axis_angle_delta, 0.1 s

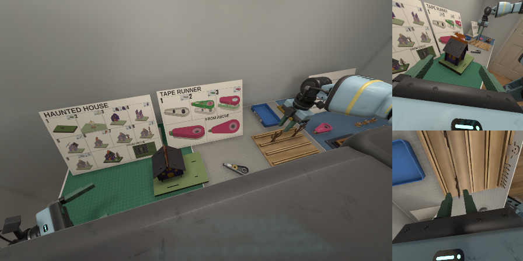R 407 -547 129, -2 12 -99, -100 0 2, 27. L 286 238 160, 45 -88 -14, -89 -46 -1, 109. Base. Camera 96 -22 624, 62 -18 -76, -28 -96 0

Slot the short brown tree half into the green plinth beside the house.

right position: 0.0 0.1 -0.4
left position: 0.0 0.0 0.0
base: 0.0 0.0 0.0
